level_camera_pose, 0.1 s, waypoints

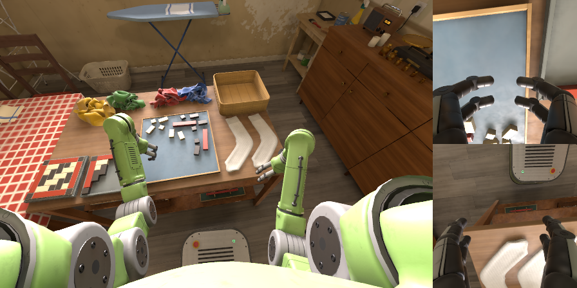R 260 670 277, 0 100 0, -100 0 -8, 126, tips 18 -74 147, 18 74 147, -18 74 147, -18 -74 147. L -343 693 379, -1 100 6, -100 -1 -5, 33, tips 18 25 130, 18 -25 130, -18 -25 130, -18 25 131. Base. Camera 741, 0 84 55, 100 0 0
R565668319500600500400500492126t500500500i500500500m500500500r500500500 L414673345499600506400499495033t500500500i500500500m500500500r500500500 B500500500

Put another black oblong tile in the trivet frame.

R565667319500600500400500492126 L433673350500600508400500500033t500500499r500501500
